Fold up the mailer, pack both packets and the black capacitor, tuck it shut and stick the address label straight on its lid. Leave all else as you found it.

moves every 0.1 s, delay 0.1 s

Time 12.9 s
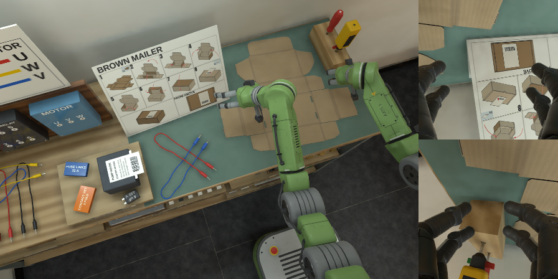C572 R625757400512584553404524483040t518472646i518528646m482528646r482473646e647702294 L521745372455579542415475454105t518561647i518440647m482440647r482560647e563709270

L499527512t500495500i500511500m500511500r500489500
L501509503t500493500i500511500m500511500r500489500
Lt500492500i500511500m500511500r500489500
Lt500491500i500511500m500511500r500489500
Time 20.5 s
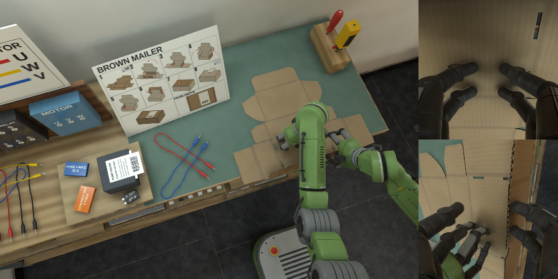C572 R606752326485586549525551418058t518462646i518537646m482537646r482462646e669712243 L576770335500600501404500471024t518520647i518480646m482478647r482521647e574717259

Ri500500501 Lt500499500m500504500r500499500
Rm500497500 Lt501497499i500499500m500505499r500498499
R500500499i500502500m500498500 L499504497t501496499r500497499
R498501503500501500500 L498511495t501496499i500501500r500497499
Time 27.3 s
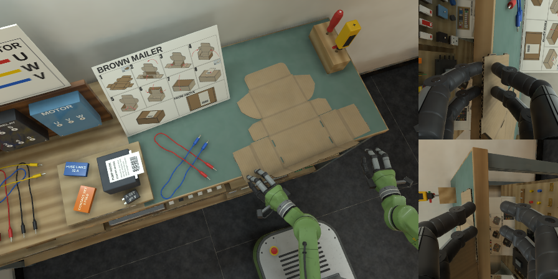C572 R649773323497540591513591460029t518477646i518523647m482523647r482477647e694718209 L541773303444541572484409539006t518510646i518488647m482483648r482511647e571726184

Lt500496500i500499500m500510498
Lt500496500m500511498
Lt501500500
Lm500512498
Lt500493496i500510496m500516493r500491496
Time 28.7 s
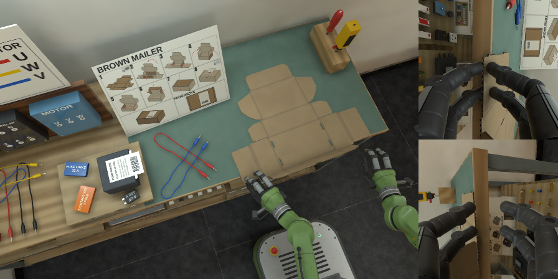C572 R649773323497540591513591460029t518477646i518523647m482523647r482477647e694718209 L538773302449541576487409540000t519504646i518489646m482493646r482509645e575725182

Lt500488494i500521490m500513495r500483492
L498500501t500487493i500522488m500515493r500482491
Li500524488m500516493r500481491
Lt500486493i500525487m500517493r500480490
R499500501 Lt500485492i500526486m500518492r500479489
R498500504 L498500501500501500500i500527485m500519491r500478488
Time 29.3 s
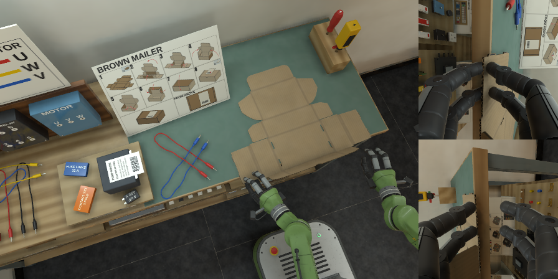C572 R649773323497540591513591460029t518477646i518523647m482523647r482477647e694718209 L538773302450541577487409540000t519504646i518489646m482493646r482508645e576725181

R497500507 Lt500484491i500528484m500520490r500477487
R497500508 L498500501500502500500t500483490i500529483m500521489r500476486
R498500507 Lt500482490i500530482m500522488r500475485
R498500507 L499501501499502501500t500482489i500532480m500523487r500474484
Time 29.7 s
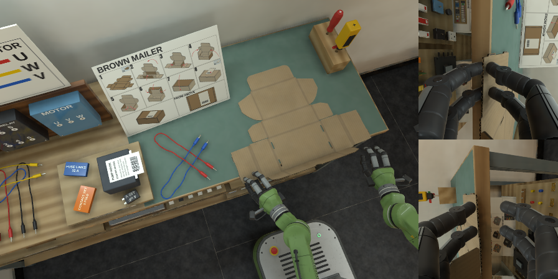C572 R649773325497540591513591460029t518477646i518523647m482523647r482477647e692719210 L538773302452541578488409540000t519503645i518490646m482493646r482508645e577724180

R498500506 L499501501499502500500t500481489i500533480m500524487r500473484
Lt500480488i500534478m500525486r500472482
Li500535477m500526485r500470481
Lt500479487i500536476m500527484r500469480
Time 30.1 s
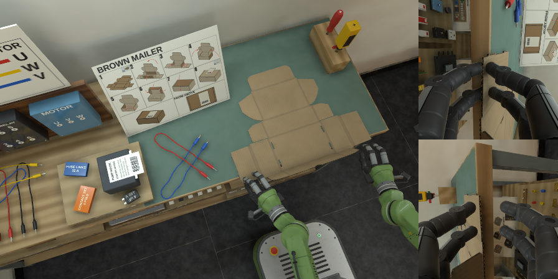C572 R648773327497540591513591460029t518477646i518523647m482523647r482477647e690720211 L537773302453541579488409540000t519503645i518490646m482493646r482508645e578724180

hold
R498500504 Lt499478486i500538474m500529483r500468478
R495500514499499500500 Lt499477485i500539473m500530482r500467477
R492500523 Lt500476485i500540472m500531481r500466476
R491499526500498500500 Lt500476484i500540470m500532480r500465474
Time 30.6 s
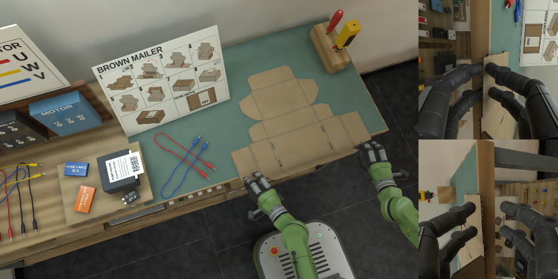C572 R647773331496541591513591460029t518477646i518523647m482523647r482477647e688721212 L537773302453541579488409540000t518503645i518490646m482493646r482508645e578724180

R492500522 Lt500475483i500541469m500533479r500464473
R495500512 Li500542468r500463473
Lt500474483i500543467m500535478r500462472
Rt500504500i500496500m500495500r500505500 Lt500474482i500543466m500535477r500462471
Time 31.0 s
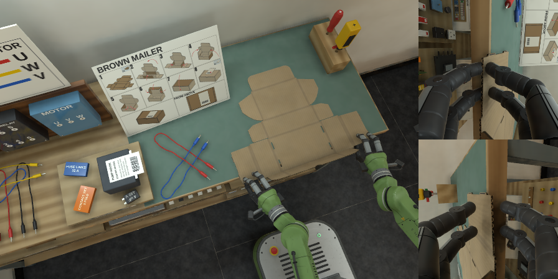C572 R644773338495541591514591460029t518477646i518523647m482523647r482477647e682723217 L537773302454541579488409540000t519502645i518490646m482493646r482507645e578724180

Ri500495500
Rt500505500i500495500r500506500
Rt500505500i500495500m500494500r500506500
Rt500504500i500495500r500506500
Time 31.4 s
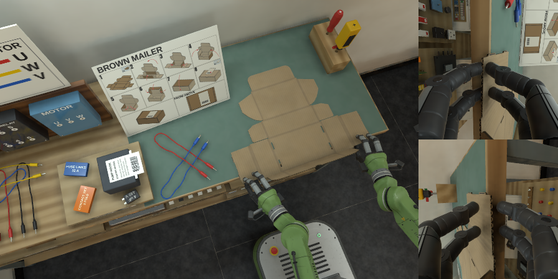C572 R644773338495541591514591460020t518482646i518518647m482522647r482482647e682723217 L537773302454541579489409540000t519502645i518490646m482493646r482507645e578724180

Rt500505500i500495500m500493499r500506500
Rt500504500i500495500m500492499r500506500
Rt500504500i500495500r500506500
Rt500504500i500495500r500501499 Li500544465m500534478r500461470
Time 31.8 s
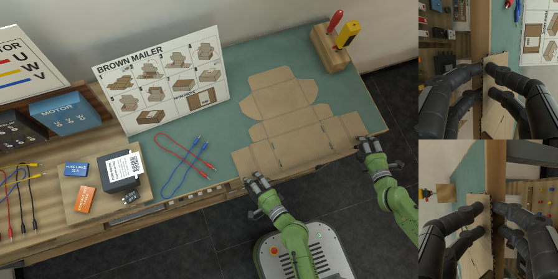C572 R644773337495541591514590460008t518488646i518512647m482521648r482488648e682723217 L537773302454540579489409540000t519502645i518490646m482493646r482507645e578724180

Rt500504500i500495500m500491499
Rt500504500i500500499
Rm500491498
Rt500499500m500490498
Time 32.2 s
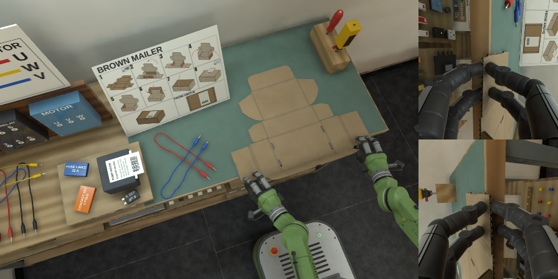C572 R644773337495541591514590460003t518492647i518511647m482521649r482487647e682723216 L537773302453540579489409540000t519502645i518490646m482493646r482507645e578724180

Rr500501500
hold
R499498504m500490498
hold
Rm500489498
Rt500503499i500497499m500490497r500506498
Rt500515492i500479490m500472487r500523489 Lt499474483i500544464m500534479
Rt500526484i500465478m500457474r500537476
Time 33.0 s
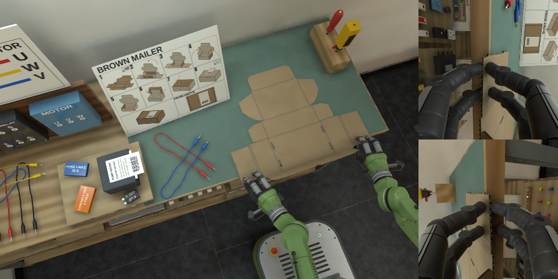C572 R644774337495542591514590459004t518491647i518511646m482520649r482487647e682723216 L537773302453540579489409540000t519502645i518490646m482493646r482507645e578724180

Rt500529481i500461471m500451466r500542469
R499495504499501500500t500526483i500460471m500460474 L499497502497499500500
R501488502493502498500i500459469m500470482 L498489503491497498500
R502481501487502495500 L498483505485496496500
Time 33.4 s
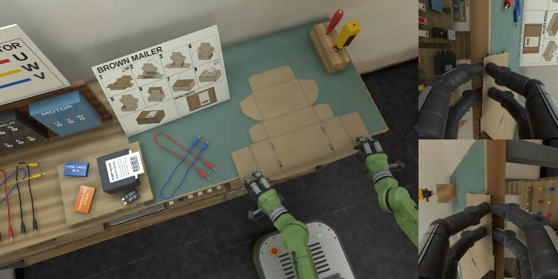C572 R644773337495542591514590459000t519496644i518509645m482507643r482491645e682723216 L537772302453541578489409541000t518502645i518490646m482493647r482507645e578724181

R502480502483502494500r500538472 L498480506481497495500
R501482502481501494500 L498482505480498494500
R501483503481500494500 L498482505480499494500i500544463r500464472
R500484503481500494500 L498482506480500494500
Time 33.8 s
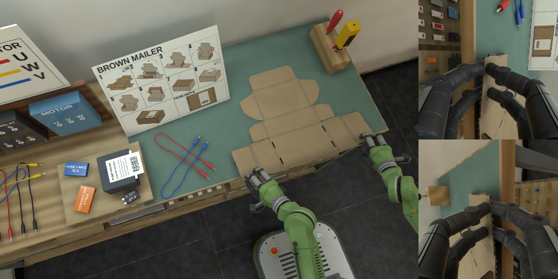C572 R644765338500559581518580442000t518496644i518509645m482508644r482493645e680720219 L537765303454560566481421559000t518503645i518490646m482492647r482506644e577723186

R500484505481500494500 L497483507479500494500
R499485506481500494500 L497484508479499494500
R499485507481500493500i500459468m500470482 L497484509480499494500
R499486507481500493500 L496484509480499494500
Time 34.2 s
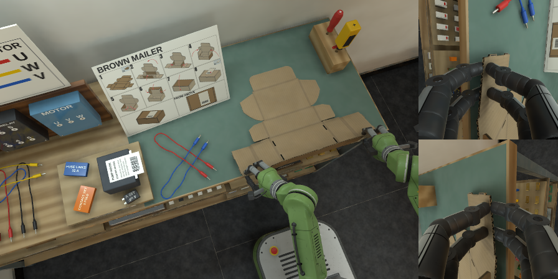C572 R644759339505576564523562425000t518496644i518509645m482508644r482493645e674718230 L537758305460578547476441577000t518503645i518490646m482492647r482506644e575723201

R499486508481500494500 L496485510480499494500
R498487509481500494500 L496486512479499494500
R498488511481500493500 L495487513479500494500
R497489512481500493500i500458467 L495487515480500494500t500474483m500536477r500465473
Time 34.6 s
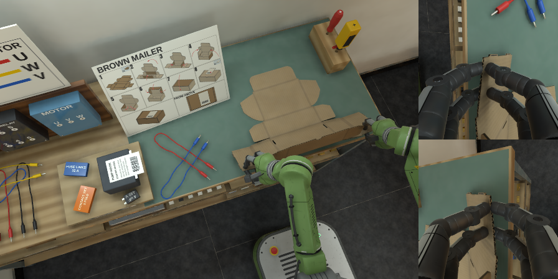C572 R643753343511589544528540413000t518496644i518509645m482508644r482493645e666715246 L535753309467591525472465589000t518503645i518490646m482491647r482505644e571719222

R497490513481500494500 L494488516480499494500
R497491514481500494500 L494489519479499494500
R496492516481500494500 L492491524480500494500
R495493519482500494500m500470483 L491493528483500494500m500538476r500466475
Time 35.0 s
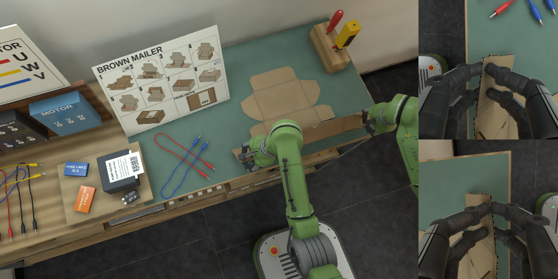C572 R641748348518596522530516406000t518496644i518509645m482508644r482493645e658706265 L533748315474597500470492595000t518503645i518489646m482491648r482505643e566708243

R494495524483500494500 L491496530487500496500
R493498528485499495500i500458466 L491499531491500497500
R493501530489499496500 L491504532494500498500
R492506530492499498500i500459468m500472484 L491510532496500499500m500538475r500469477
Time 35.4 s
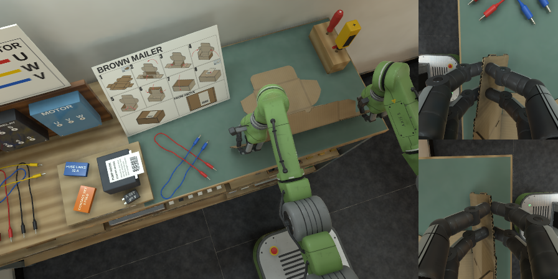C572 R638744357525597500529492405000t518496644i518509645m482508644r482494644e650694286 L529745327481596482470512595000t518502645i518490645m482491648r482503643e560695265

R492511530495499499500 L491516531497500499500t500474482i500540472m500543466r500469476
R492515529497500499500m500474486 L491523530
R492520528498500499500 L492530527499499500500
R493524525i500464476m500466476 L495528514
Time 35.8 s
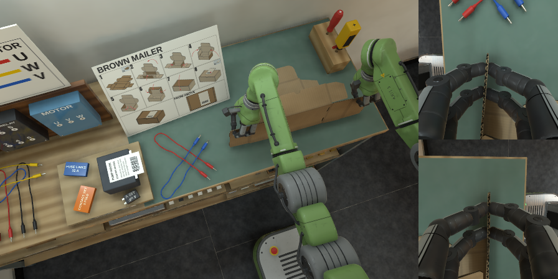C572 R634744369528596493529485406000t518495645i518507643m482506643r482494644e645686303 L525746340482596477471517594000t518504645i518492644m482490646r482502642e556687281

R494528522499499500500 L504513487t501470480i500536475m500543469
R497524511 L511501464e510537463
R505509488t500531481i500467477 L515494454503499500500m500540471r500464474
R514496467 L516489456505500501500r500462472
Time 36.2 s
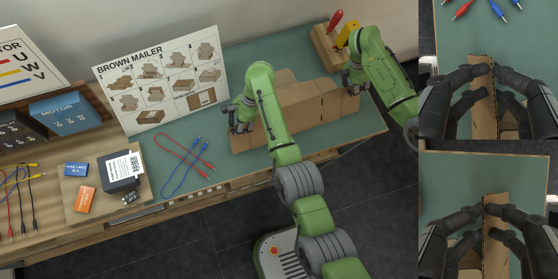C572 R630749380529595491531481407000t518490647i518503642m482508643r482493645e640680314 L525749339482595475470519594000t519507646i518494643m482493645r482508645e556690279

R519495455502502501500 L516494457506500503500
R520499451503502501500 L515499461508500504500
R518504453504502502500 L511506468512499504500
R514508459506501502500 L508512474515499505500t500472481r500465475
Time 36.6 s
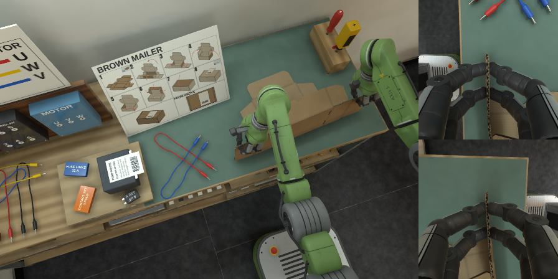C572 R636744366527596495531486406000t518494645i518506643m482507643r482495644e646688297 L531745323479597485470508595000t519504645i518493644m482494645r482506643e562700259

R510510468510501503500t500526482i500464474r500535474e518533452 L505517478516500505500e508522471
R507513474514500504500 L504520480516500505500
R506517478515500505500i500462473 L504524481517500505500
R505519480515500505500 L503527482517500505500
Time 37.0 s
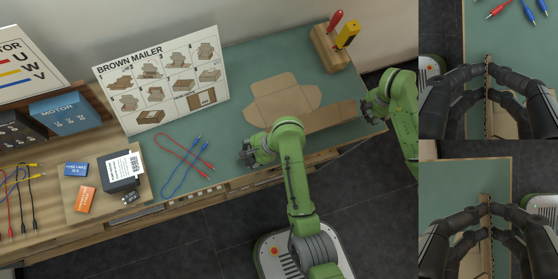C572 R640745352522597511530504405000t518495645i518508644m482507644r482494644e654701276 L534745315471595508470483594000t519504645i518492644m482493645r482505642e567711240

R503521483516500505500 L501530487517500504500
R502523486516500504500 L499533491516500504500
R501525489515500504500 L498535493516500504500
R500527491515499504500 L497537496516500504500i500539474r500467478
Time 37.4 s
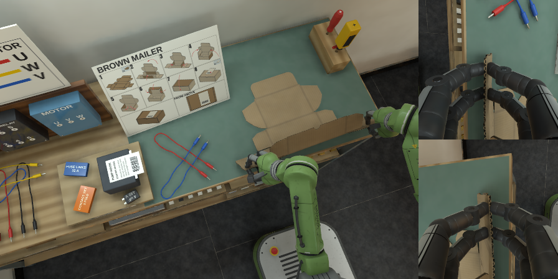C572 R643748344514592536528531409000t518495644i518508644m482507644r482494643e662713256 L537749307463587532473457586000t519503644i518491644m482492645r482504642e572721218

R499525494517499504500 L497534498517500505500
R502519492518500505500t500525484i500461471m500462472 L500527494518501506500
R504517488518500505500 L502524490518501506500i500541471r500466477
R505516486518500505500t500524484i500460470m500461470 L502523489517500506500
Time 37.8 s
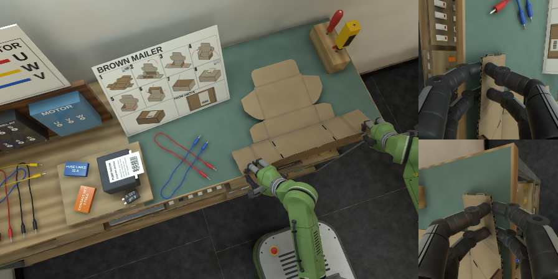C572 R643757342508582557525554420000t518496644i518509646m482509646r482494644e670720237 L536759306458574552476435573000t519501643i518489646m482492646r482505642e575725198

R504517489518500505500 L502524491517500507500
R504519492517500506500 L501525492517500507500
R504521494517500506500 L501526494517500506500
R504522495518500505500 L501526495515500506500
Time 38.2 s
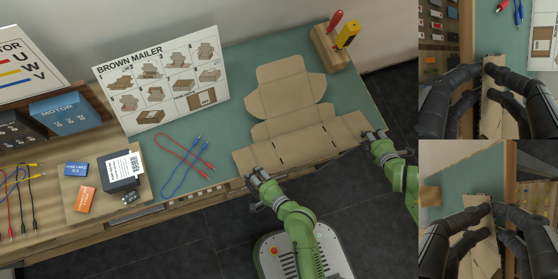C572 R644763338502565576520574436000t518496644i518509646m482509646r482494644e679722222 L537766303452554569483417553000t519502644i518489646m482492646r482505643e577725184

R504524496518500505500 L501519497509500504500
R502524496516500505500
R500517497509499503500
hold
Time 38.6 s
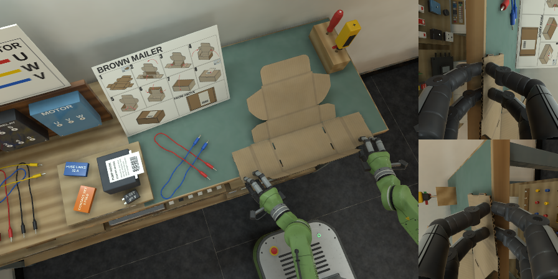C572 R645770337498545589514588455000t518496644i518509645m482508645r482494644e683723216 L538771302450539577487408538000t519502644i518490646m482494646r482507643e576725181

R500506499499500499500
hold
Rt500524485m500464472
Rt500519489i500468479m500471480r500529482
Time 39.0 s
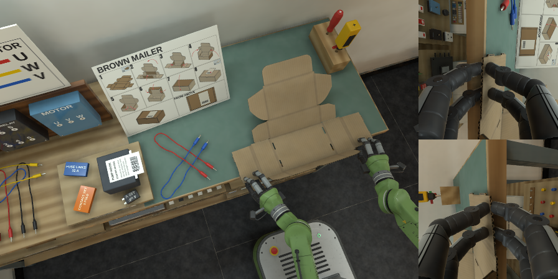C572 R645772336496539592511591461000t518496644i518509645m482507645r482493644e683724216 L538771302450539578488408538000t519502644i518490646m482494646r482507643e576725181

Rt500507497i500488495m500489495r500511495
Rt500500499i500501500m500501500r500500501
Rt500499499r500499500 L499508501
Rt500499499i500501499m500503500
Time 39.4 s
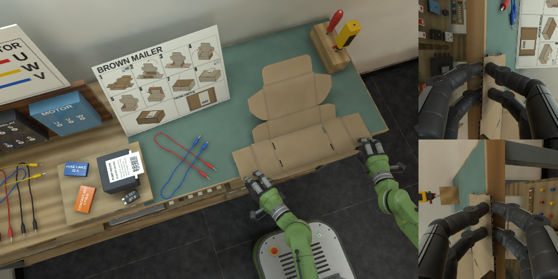C572 R645772336496540592512591461001t518494645i518511646m482508645r482491645e684724215 L538771302450539578488408538000t519502644i518490646m482494646r482507643e576725181

Rt500499500i500501500m500503500r500499500
Rt500497500i500503500m500504500r500498500
Rr500499499
hold
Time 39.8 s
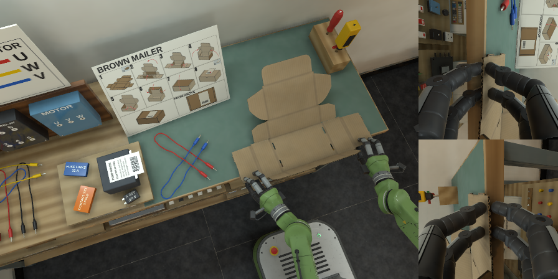C572 R645773336497541591513591460006t518490645i518512646m482511645r482487645e684724216 L538771302450539578488408538000t519502644i518490646m482494646r482507643e576725181

Rt500500499
R499502500t500496500i500503500m500503501r500498500
R502501490t500488501i500508500m500509501r500491501
R506499480499500500500t500490501i500504500m500505501r500493501
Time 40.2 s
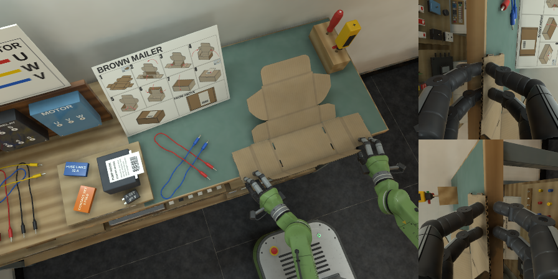C572 R646773335497541591513591460013t518486645i518515646m482514645r482484645e684724216 L538771302450539578488408538000t519502644i518490646m482494646r482507643e576725181

R507487478494500498500t500490501i500508501m500509501r500489501
R506473485487500496500t500490501i500511501m500512501r500488501
R500464496480500495500t500487501i500516501m500516501r500486501
R493463506475498495500m500512500r500491501
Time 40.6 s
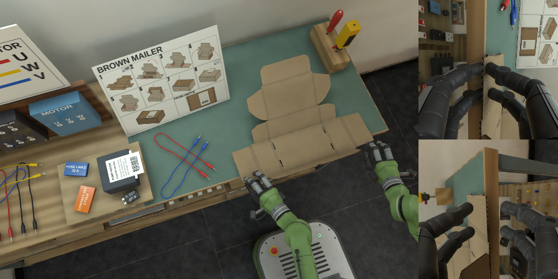C572 R649766327499552586516585449038t518472646i518526647m482526647r482471646e689719210 L538771302450539577488408538000t519502644i518490646m482494646r482507643e576725181

R484467518470496496500e464507541
R477474527466494498500
R472478534464493500500 L499508501
R471480535465494500500m500501500 Lt500478486i500534478m500533477r500470481
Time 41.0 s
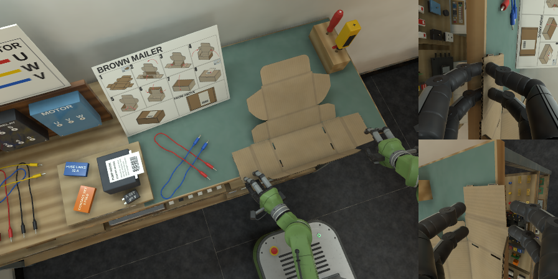C572 R643755333498582557523556420055t518465647i518535647m482535647r482464647e676719225 L538771302450539577488408538000t519502644i518490646m482494646r482507643e576725181

R467484530468495500500 Lt500491496i500514494m500514494r500487495
R463490522473496500500 Lt500501500i500500501m500499500r500500501
R458499509480497499500 Li500499500r500501500
R453507498486499498500 Lt500501499i500498499m500496500
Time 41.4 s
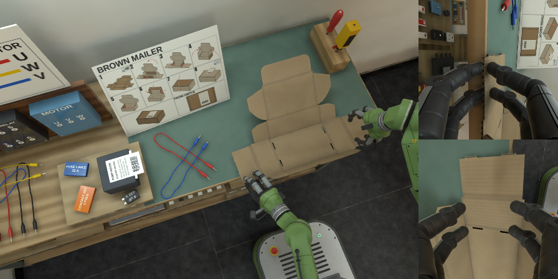C572 R629750342495598519530519406055t518464647i518536647m482536647r482464647e661713261 L538772302450539577488409539000t519505645i518489647m482496645r482511644e576725181

R449513490490500498500 Lt500501499i500498499m500494502r500498499
R447516488492500498500 Lt500506500i500495500m500488503r500501500
R454523487493500498500 Lt500514501i500490500m500479503r500509501
R464530488495500499500 Lt500516502i500492501m500475504r500512502
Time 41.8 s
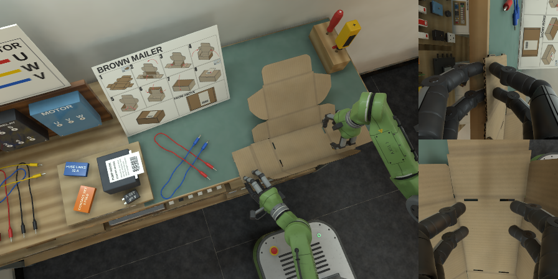C572 R608756338499600504531504405055t518464647i518536647m482536647r482464647e650709272 L538772302450540577487409539008t519510645i518485646m482497642r482515644e576725181

R480534491 Lt500512502i500496501m500472506r500513502
R494533494 L501499499t500504501i500498500m500487502r500506501
R502528496 L505498488i500498500m500499500r500501500
R503521497 L509497476500500500500t500503500i500495500m500501500r500501500
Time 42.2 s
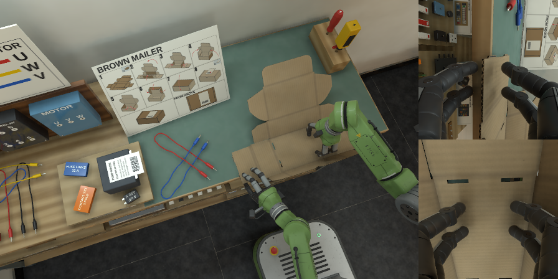C572 R600769335501600500531500405055t518464647i518536647m482536647r482464647e646712273 L537773302450541576487409540028t519523647i518479646m482472647r482527646e576725181

R502514498 L509493473495500498500t500509500i500489500m500495500r500507500
L507489477487500495500t500514500i500485500m500489500r500512500
L509486481480500490500t500512500i500487500m500489500r500511500
L514487482475500484500
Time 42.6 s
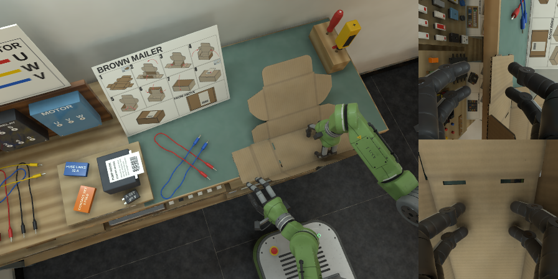C572 R600770335500600501531501405055t518464647i518536646m482536646r482463646e646713273 L541770291452552571483415550051t519534647i518467647m482466647r482534646e575720173

L521491480473501479500e509498509
L527494478474503476500
L531498486479510480500
Rm500500502 L530499498484516487500
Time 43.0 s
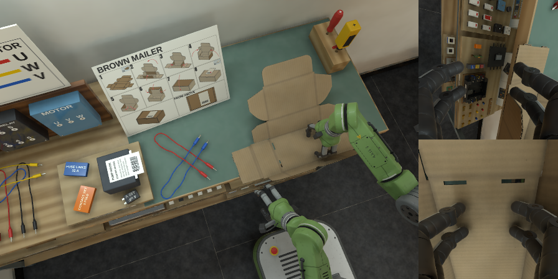C572 R600770335500600501531501405056t518464647i518536646m482536646r482464646e646713273 L551768281473584548465445576061t519539647i518461646m482462647r482539646e578718175

L520501504490513493500
Ri500500502 L508500504
hold
Rm500499502
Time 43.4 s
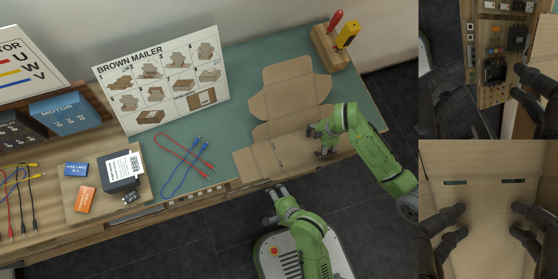C572 R600770335499600500531500405056t518464647i518536646m482536646r482464646e646713273 L558768281487590540472457586061t519539647i518461646m482462647r482539646e578719181

Ri500499502
hold
L499501502
hold
Rm500500501 L499501502
hold
Ri500500501
hold
L499501506
L499502516
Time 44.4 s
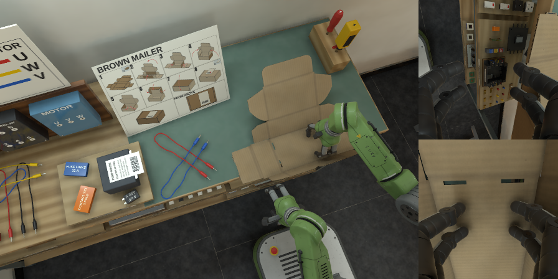C572 R600770335500600500531500405055t518464647i518536647m482536647r482464647e646713274 L558768282487591540472457586061t519539647i518461646m482462647r482539646e578719181

R502514498 L497500523
L494495526
L493493526
L495493527
